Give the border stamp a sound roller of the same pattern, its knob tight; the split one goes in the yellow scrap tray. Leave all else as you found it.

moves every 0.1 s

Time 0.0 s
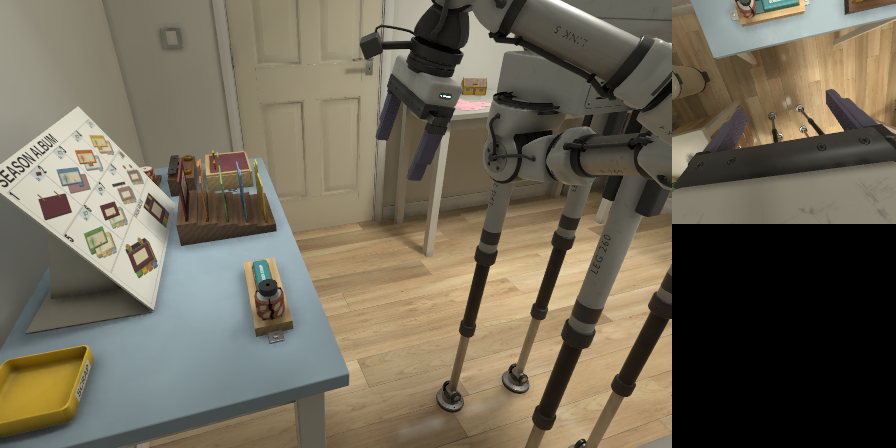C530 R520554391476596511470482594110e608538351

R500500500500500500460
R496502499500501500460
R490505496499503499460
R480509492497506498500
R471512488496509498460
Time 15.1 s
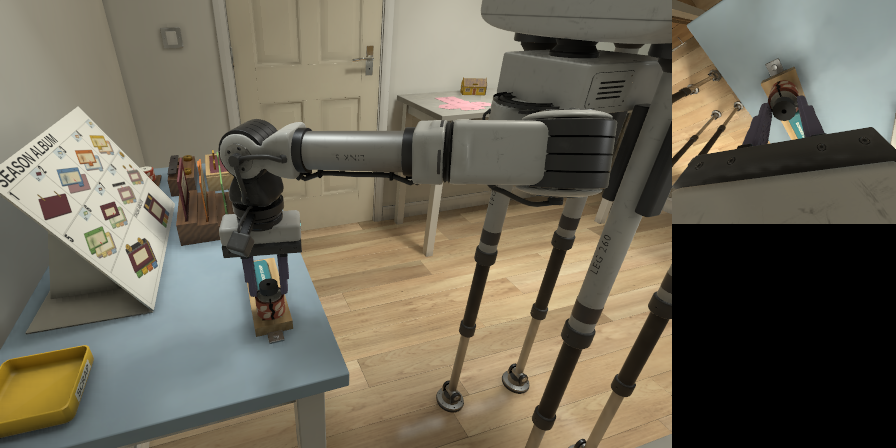C530 R471603371500600500400500497037e559539353

R500500500500560501500
R500500500500560500500
R500500500500560500500
R500501500500559500500
R500500500500559501500
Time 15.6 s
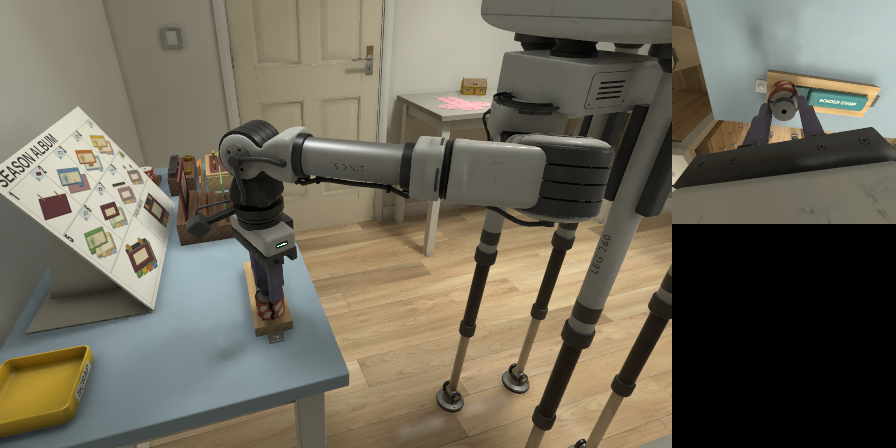C530 R471603371500600500437500578037e558545351

R500500500500560501500
R500500500500560500500
R500500500500559500500
R500500500500559500500
R500500500500560501500
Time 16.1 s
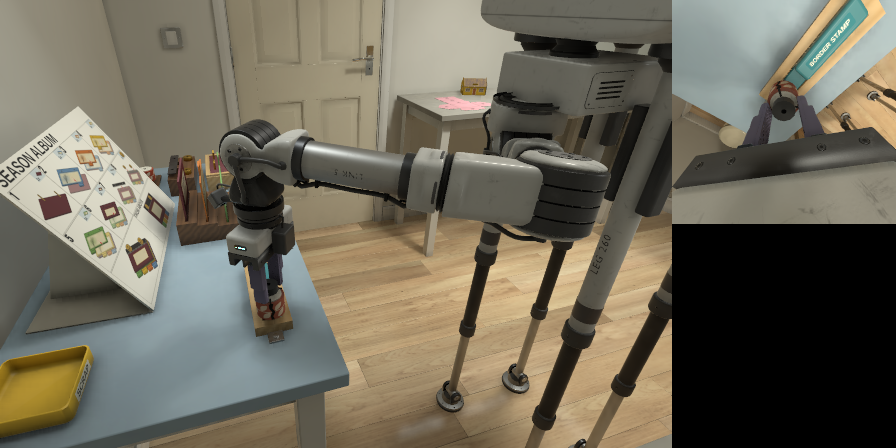C530 R471603371500600500543500590037e558550350

R500500500500560500500
R500500500500559500500
R500500500500559500500
R500500500500560500500
R500500500500560500500
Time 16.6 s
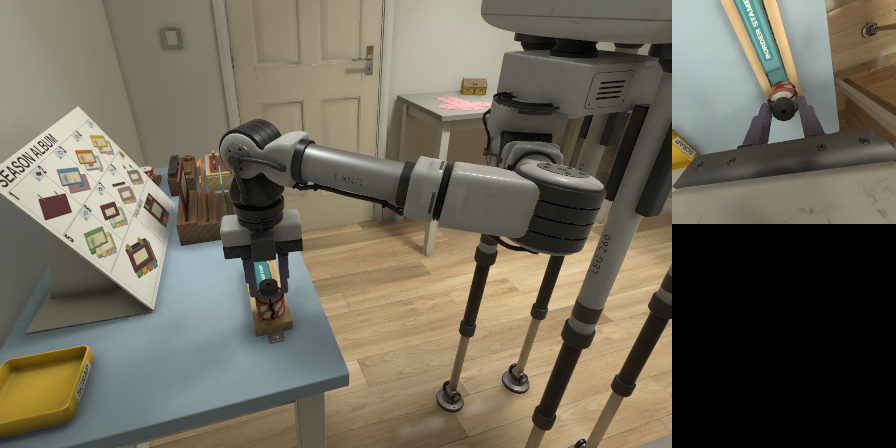C530 R471603371500600500600500510037e558554349

R500500500500560500500
R500500500500559501500
R500500500500559500500
R500500500500559500500
R499500500500560500500
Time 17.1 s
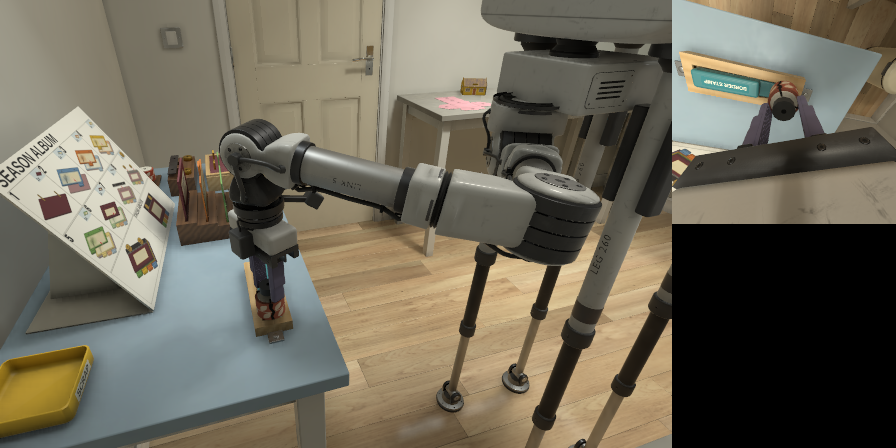C530 R471603371500600500561500421037e557557349

R500500500500560500500
R500500500500560500500
R500500500500545500500
R500501500500523500500
R500500500
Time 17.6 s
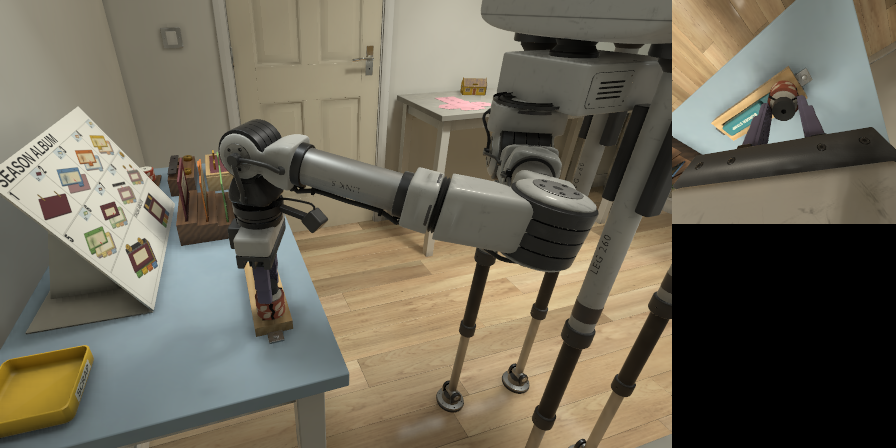C530 R471603371500600500493500400037e557559349

R500500500500501500500
hold
hold
R500500500500499500463
hold
R500500500500500500500
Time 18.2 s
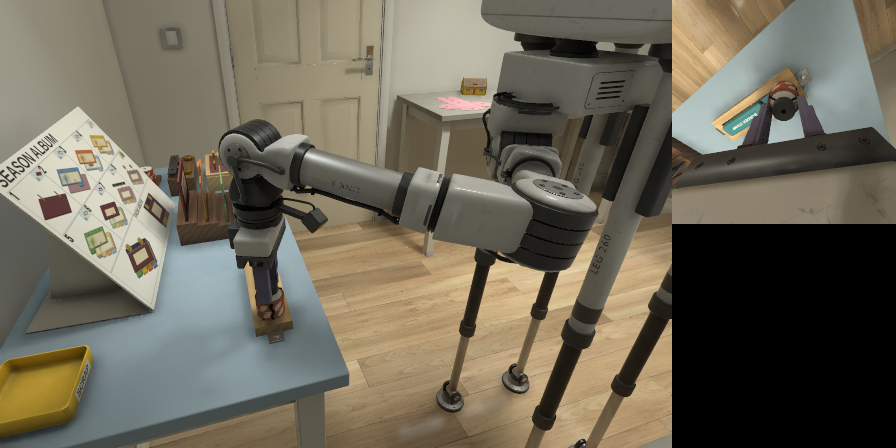C530 R471603371500600500493500400036e557559349

hold
hold
hold
R500500500500495500500
R500500500500475500500
R500500500500454500500e500499500
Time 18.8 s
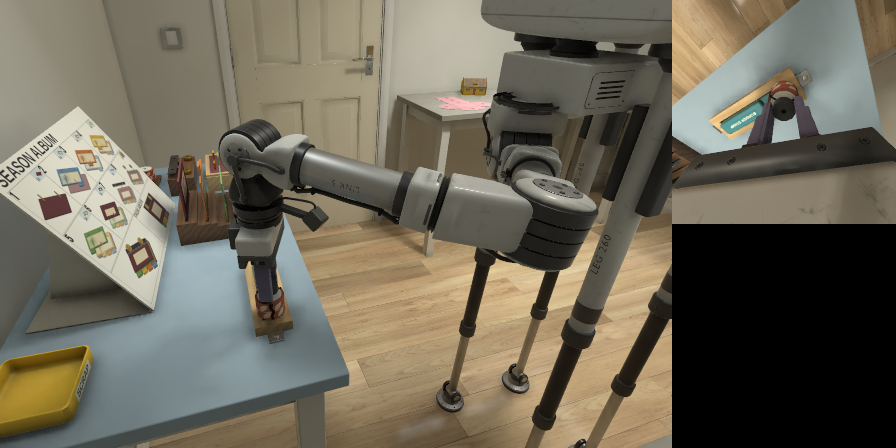C530 R471603371500600500498500400029e557559349

R500500500500443500500
R500500500500441500500
R500500500500441500500
R500500500500440500500
R500500500500440500500
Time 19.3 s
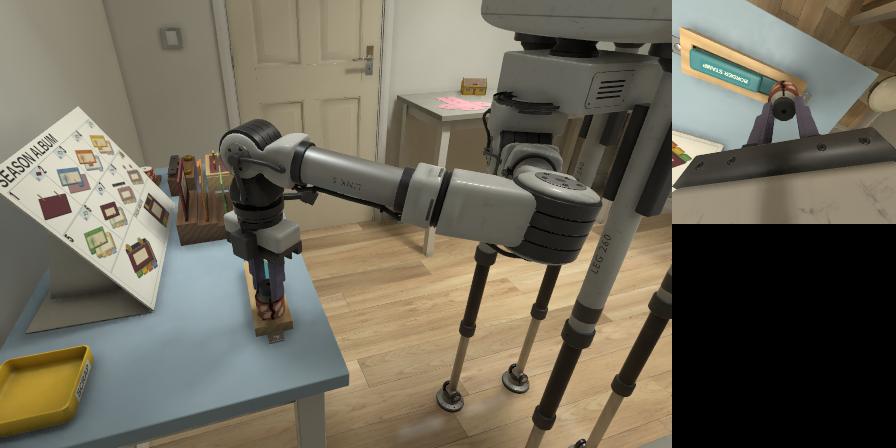C530 R471603371500600500581500442029e557556349

R500500500500440500500
R500500500501441500500
R500500500501441500500e501498500
R500500500500440499500
R500500500500440499500
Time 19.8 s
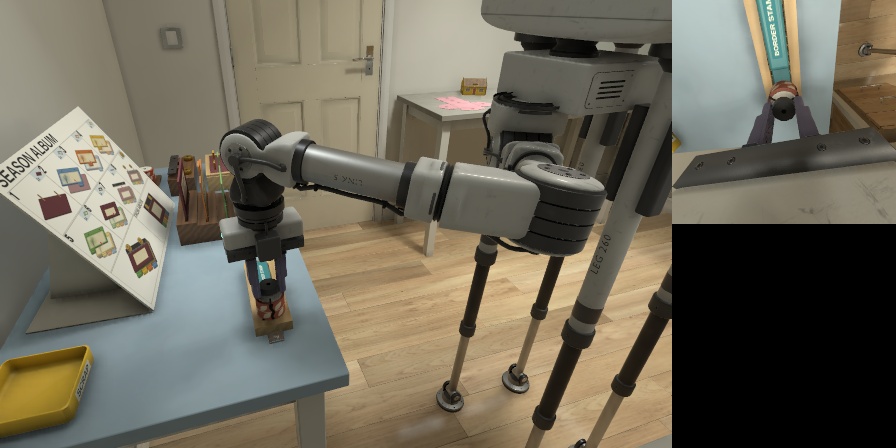C530 R471603371500600500588500548029e558554349

R500500500500440500500
R500500500500440500500
R500500500500440500500
R500500500500441499500
R500500500500441500500
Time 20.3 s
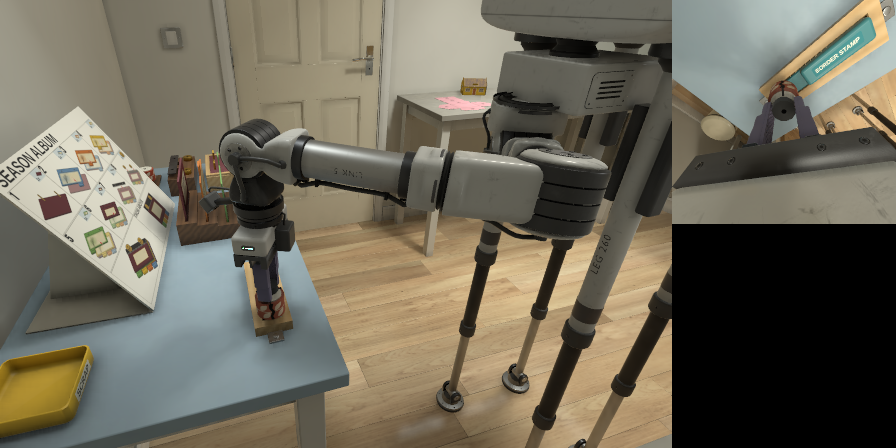C530 R471603371500600500514500599029e558549350

R500500500500440500500
R500500500500440500500
R500500500501440500500
R500500500501441500500e501492502
R500500500500440500500
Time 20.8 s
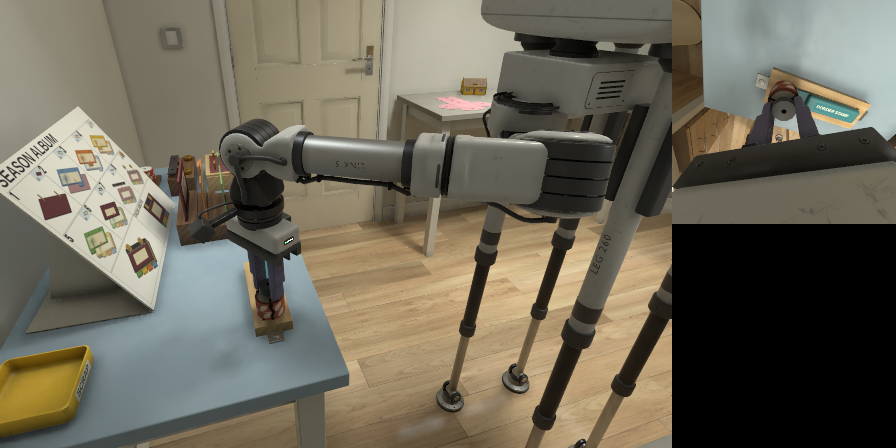C530 R471603371500600500417500556029e559544351

R500500500500440499500
R500500500500440499500
R500500500500441500500
R500500501500441500500e501490503
R500500500500440500500
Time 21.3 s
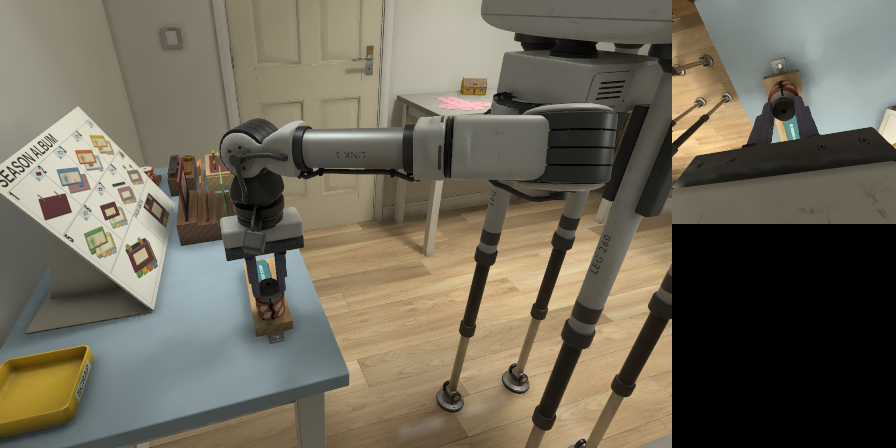C530 R471603371500600499409500458029e559538353

R500500500501445500500
R500500500501465500500
hold
hold
R500500500500500500510
R500500500500500500508
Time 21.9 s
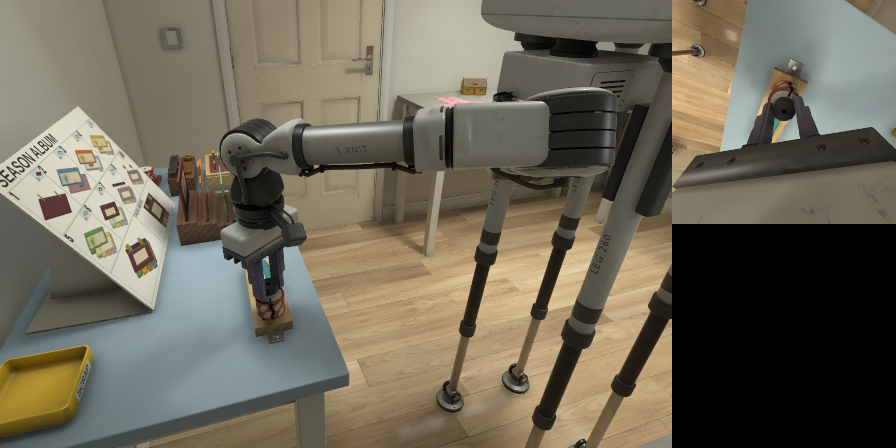C530 R471603371500600500441500419029e559535354

hold
hold
hold
R500500500500514500500
R500500500500536500500
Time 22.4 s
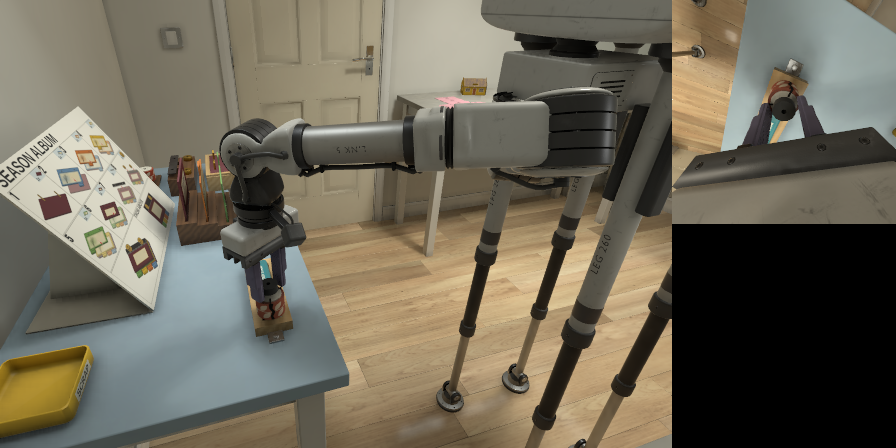C530 R471603371500600500437500422037e559535354

R500500500500553500500
R500501500500559500500
R500500500500560501500
R500500500500560501500
R500500500500559500500
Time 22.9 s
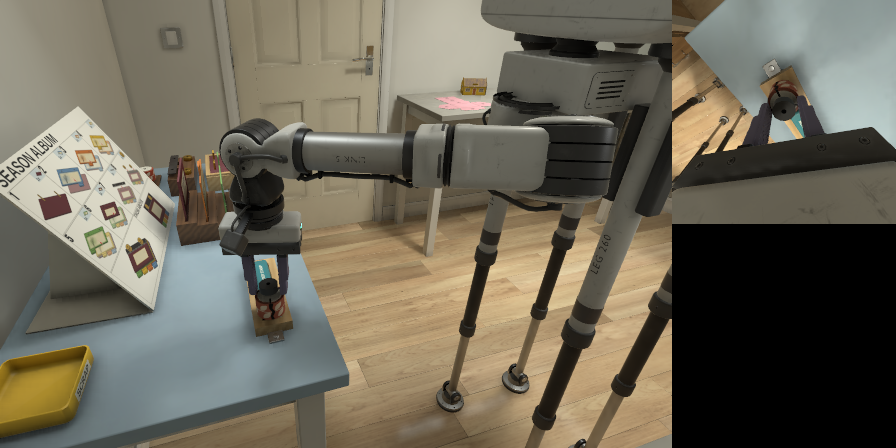C530 R471603371500600500400500508037e559541352

R500500500500559500500
R500500500500559500500
R500500500500560501500
R500500500500560501500
R500501500500560500500
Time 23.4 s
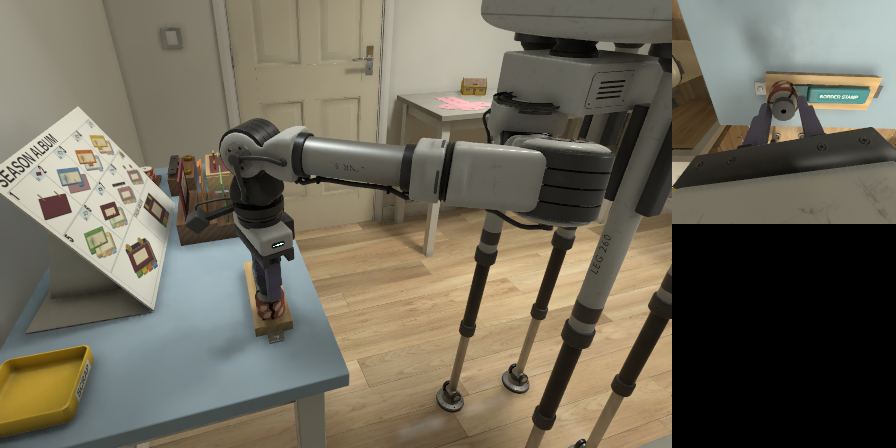C530 R471603371500600500446500584037e558547350

R500500500500559500500
R500500500500559500500
R500500500500559500500
R500500500500560501500
R500500500500560501500
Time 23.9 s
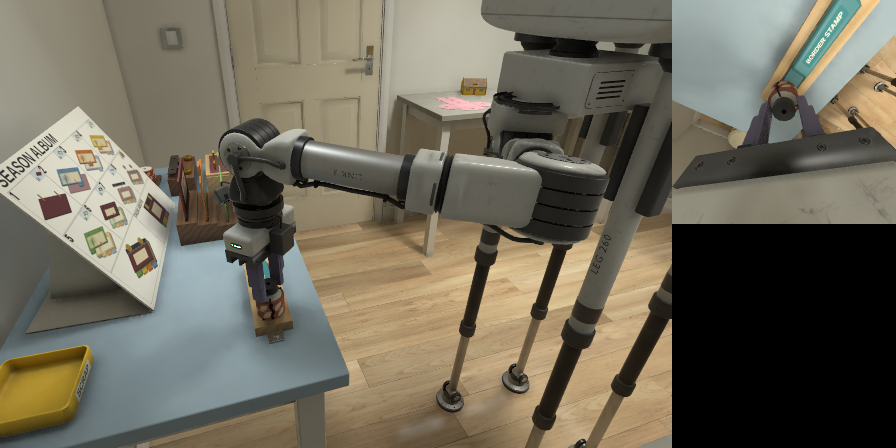C530 R471603371500600500543500590037e558551350

R500500500500560500500
R500500500500559500500
R500500500500559500500
R500500500500560500500
R500500500500560500500
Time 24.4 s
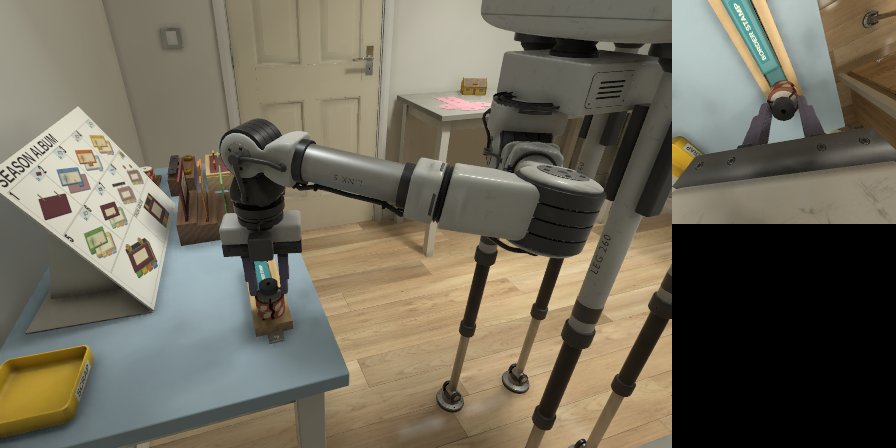C530 R471603371500600500600500500037e557555349

R500500500500560500500
R500500500500559500500
R500500500500559500500
R500500500500559501500
R500500500500560501500
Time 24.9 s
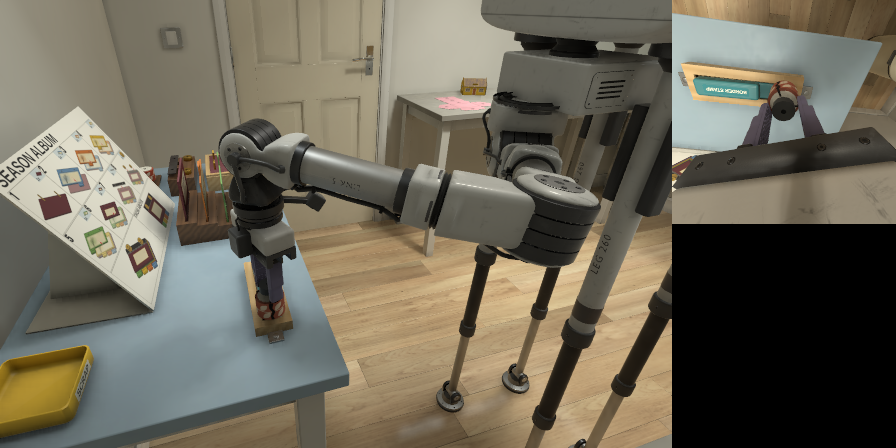C530 R471603371500600500552500415037e557558349

R500500500500560500500
R500500500500546500500
R500500500500523500500
R500500500500506500500
hold
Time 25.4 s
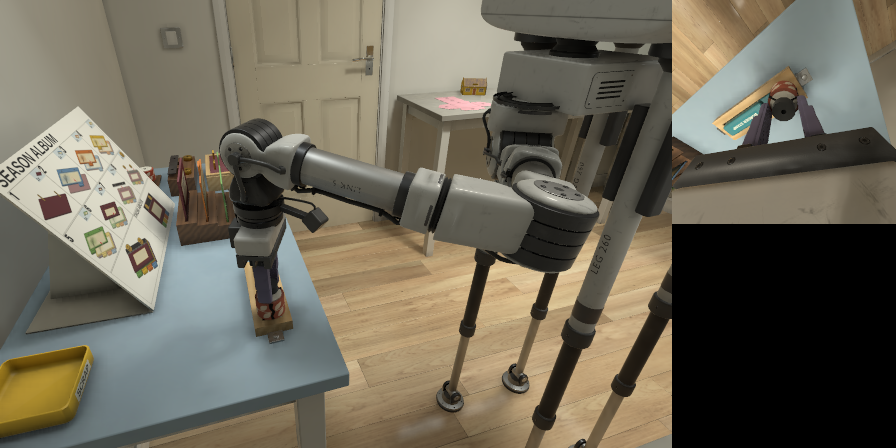C530 R471603371500600500493500400037e557559349

hold
R500500500500500500463
hold
hold
hold
hold
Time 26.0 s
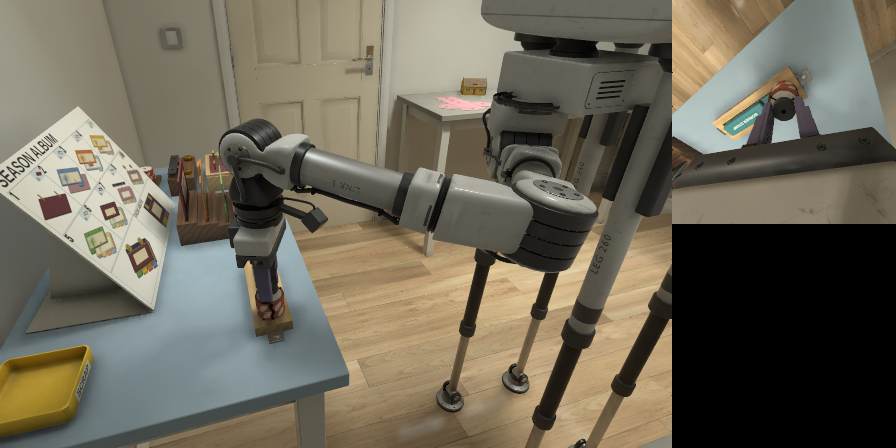C530 R471603371500600500493500400029e557559349

hold
R500500500500495500500
R500500500500475500500
R500500500500454500500e500500500
R500500500500443500500
R500500500500441499500
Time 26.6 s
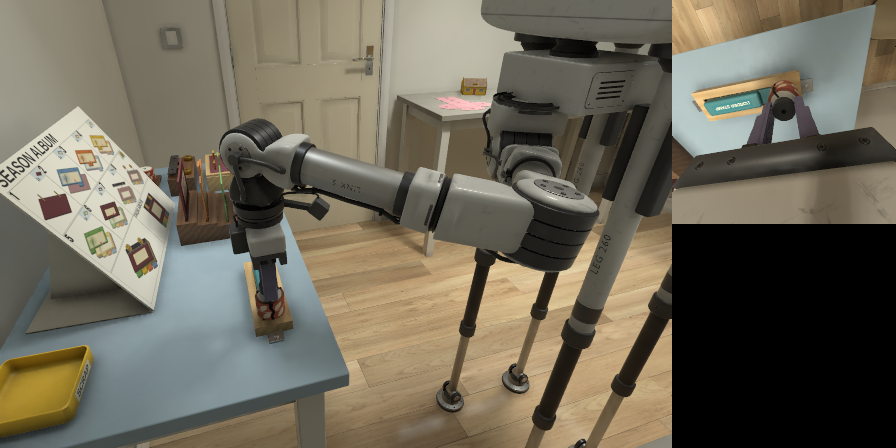C530 R471603371500600500543500410029e557559349

R500500500500440499500
R500500500500440499500
R500500500500440500500
R500500500500441500500
R500500500500441500500
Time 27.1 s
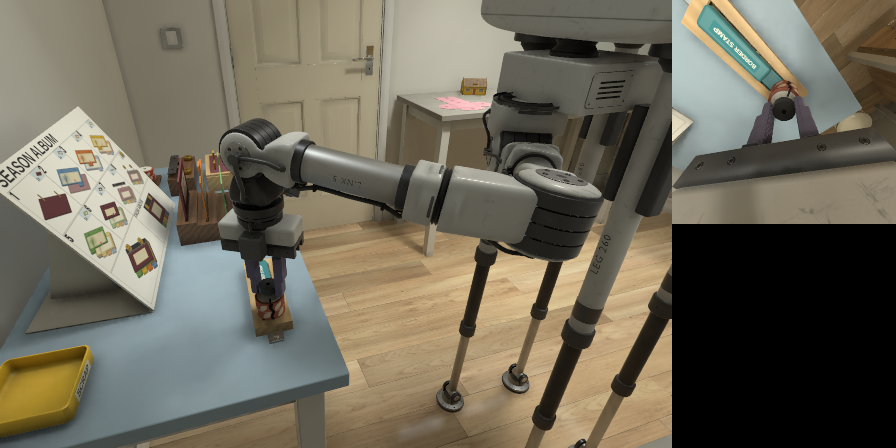C530 R471603371500600500598500479029e557555349

R500500500500440500500
R500500500500440499500e502497500
R500500500501440499500
R500500500501440500500
R500500500500440500500
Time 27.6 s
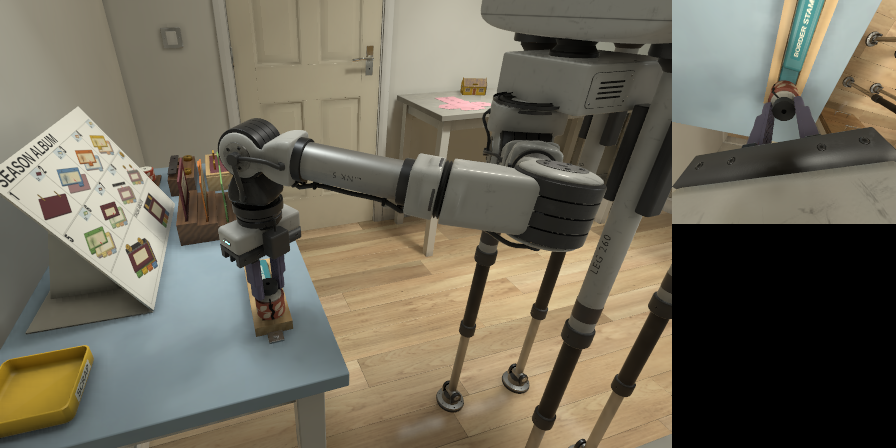C530 R471603371500600500561500579029e558553349

R500500501500441500500
R500500501500441499500
R500500500500440500500
R500500500501440500500
R500500500501440500500
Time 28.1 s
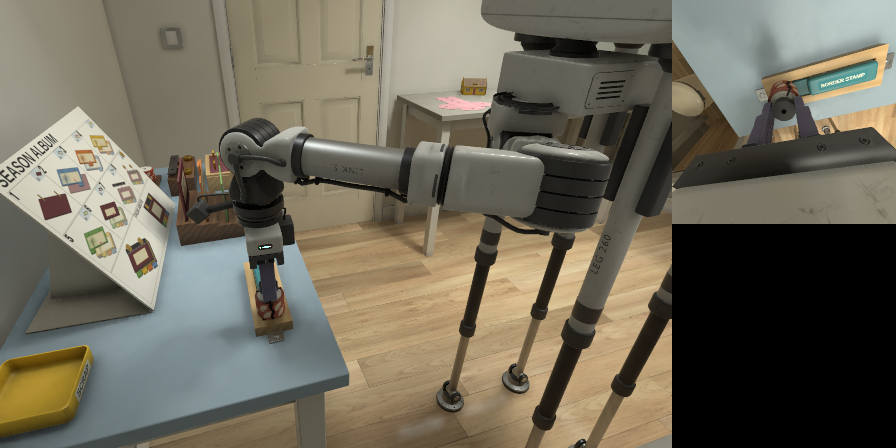C530 R471603371500600499474501596029e558547350

R500500500500441500500
R500500500500441499500
R500500500500440499500e500492502
R500500500500440500500
R500500500500440500500
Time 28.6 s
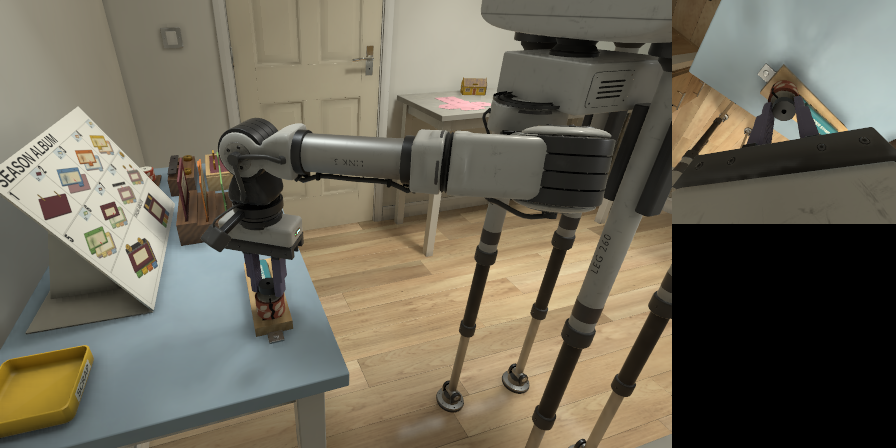C530 R471603371500600500402500518029e558542352

R500500500500440500500
R500500500500440500500
R500500500500441500500
R500500500500446500500
R500500500500465500500
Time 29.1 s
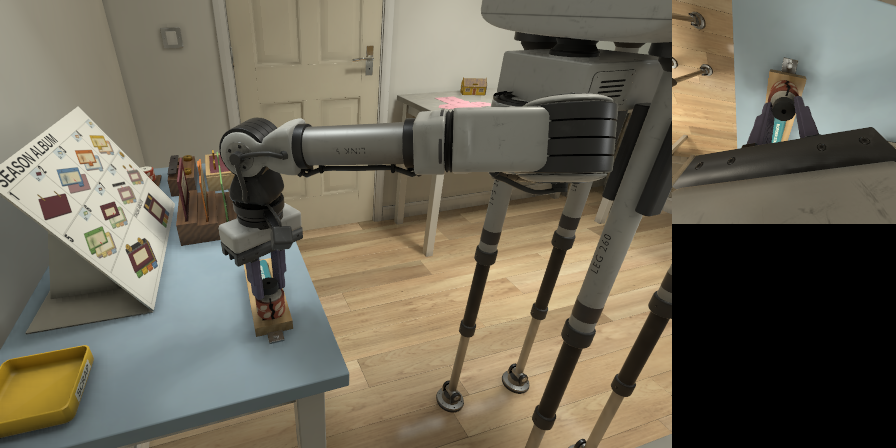C530 R471603371500600500432500427029e559535354

hold
hold
R500500500500500500510
R500500500500500500508
hold
hold
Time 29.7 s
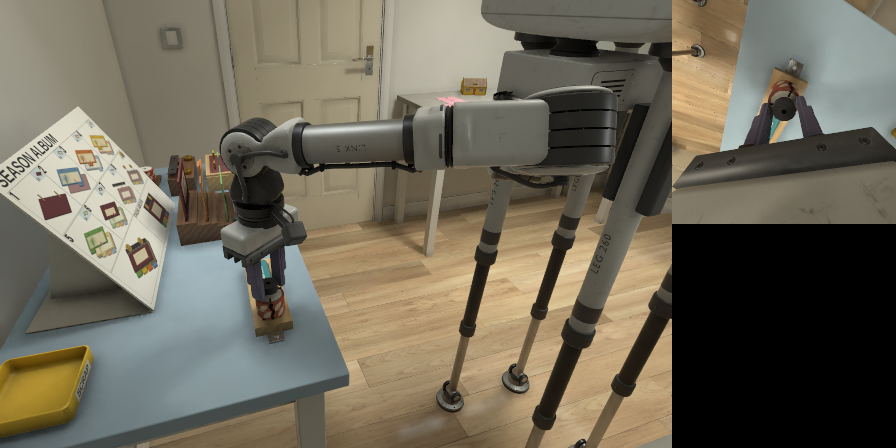C530 R471603371500600500442500419037e559534354

hold
R500500500500514500500
R500500500500536500500
R500500500500553500500
R500501500500559500500
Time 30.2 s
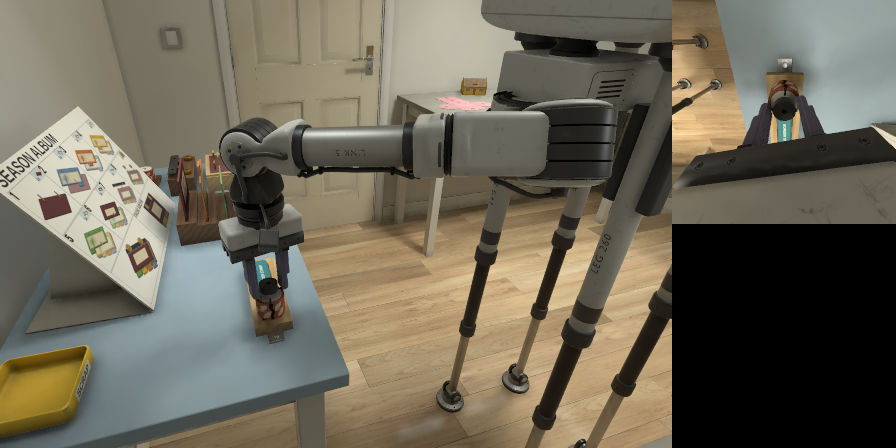C530 R471603371500600500414500449037e559537353

R500500500500560500500e500518494
R500500500500560500500
R500500499500559500500
R500500500500559501500
R500500500501560500500
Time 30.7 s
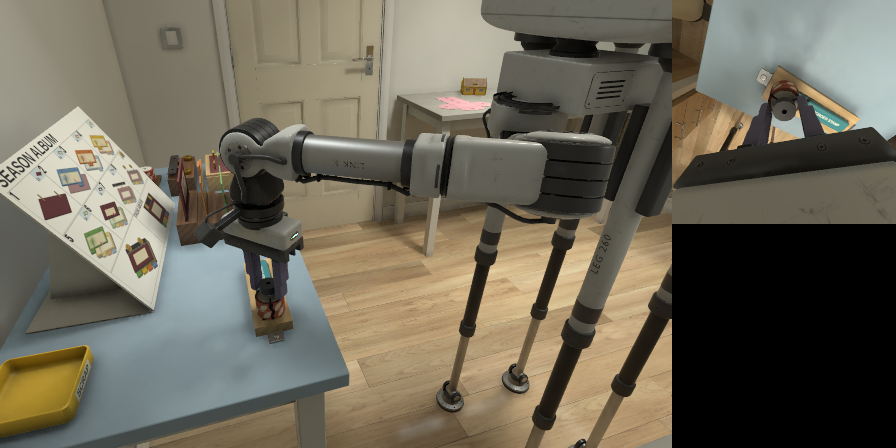C530 R471603371500600500417500555037e559544351

R500500500501560500500
R500501500500559500500
R500500500500559501500
R500500500500560501500
R500500500500560501500
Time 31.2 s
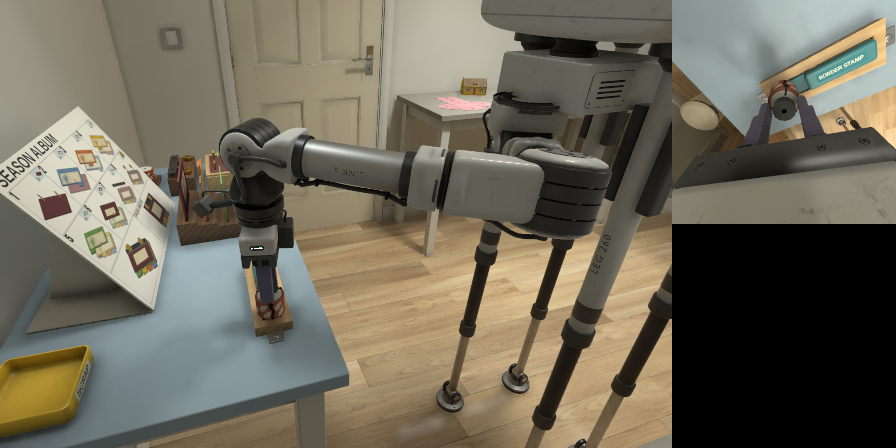C530 R471603371500600500504500600037e558550350

R500500500500560500500
R500500500500559500500
R500500500500559500500
R500500500500559501500
R500500500500560500500
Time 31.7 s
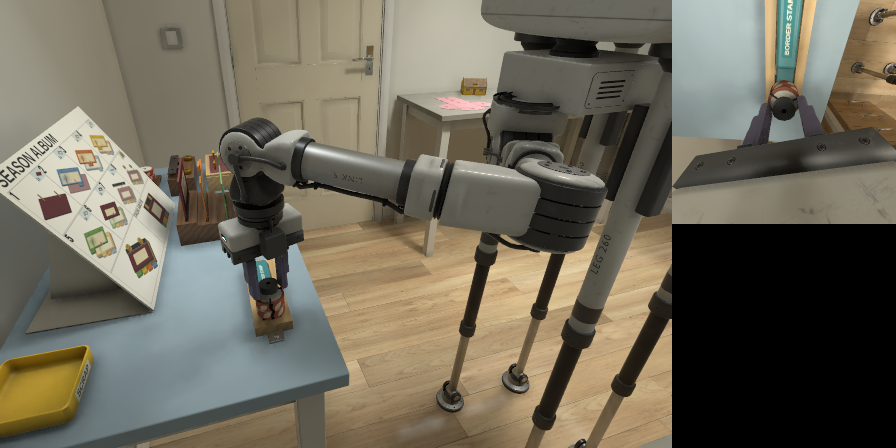C530 R471603371500600500587500549037e558553349

R500501500500560500500
R499500500500560500500
R500500500500559501500
R500500500500559500500
R500500500500560500500
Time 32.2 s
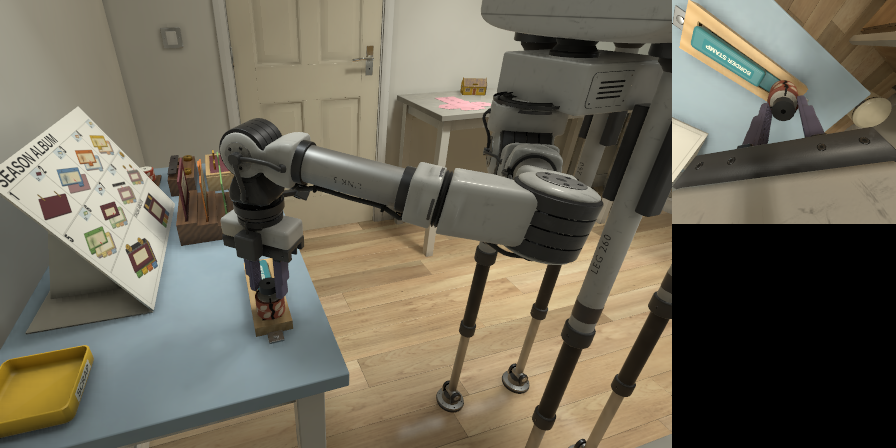C530 R471603371500600500587500451037e557557349

R500500500500560500500
R500500500500560501500
R500500500500559500500
R500500500500559500500
R500500500500545500500
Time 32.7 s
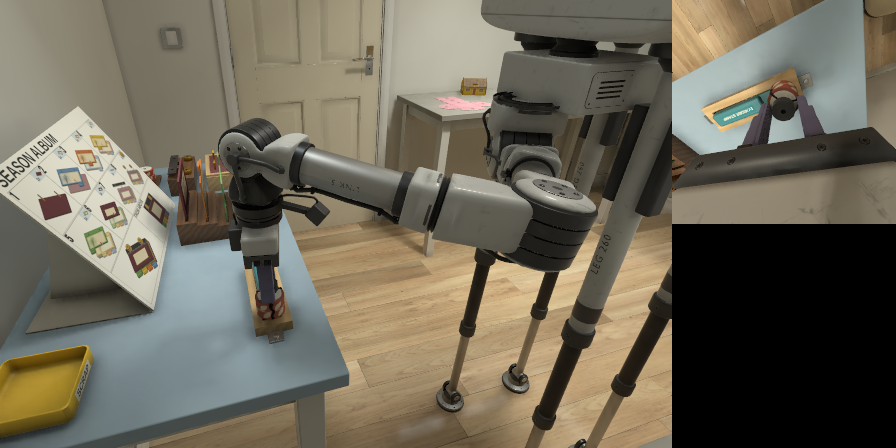C530 R471603371500600500504500400037e556559349

R500500500500524500500
hold
hold
hold
R500500500500499500463
hold
